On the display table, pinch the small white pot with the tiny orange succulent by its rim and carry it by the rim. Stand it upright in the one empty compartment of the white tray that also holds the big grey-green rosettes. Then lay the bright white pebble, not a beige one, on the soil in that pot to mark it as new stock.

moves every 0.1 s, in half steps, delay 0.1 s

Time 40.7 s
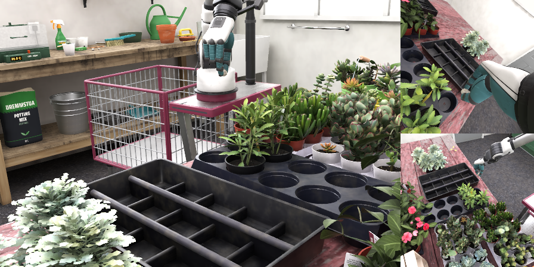C518 R517548535502600504455504411003t515534625i516560626m506544569r490541561e514452645

R614498491505482504500
R610496491504484503500
R611496490504484503500
R611496490505482504500
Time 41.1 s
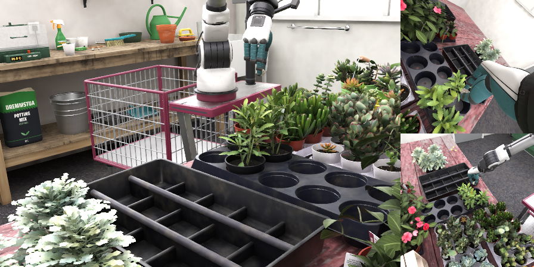C518 R542549533498600507466506406003t517534625i516560626m506544569r490541560e519454640

R614498491506482503500
R608502492506484503500
R602512493504484503500
R588530494504484503500
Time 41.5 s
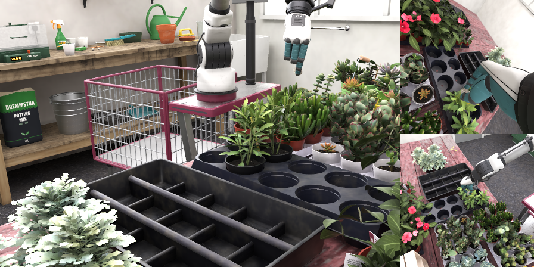C518 R566550531493599511479509403003t517534625i516560626m506544569r490541560e526458631

R566550495504486503500
R543576499504488503500t499504499
R520592503501492502500e530528464
R502600503500496500500e530528467
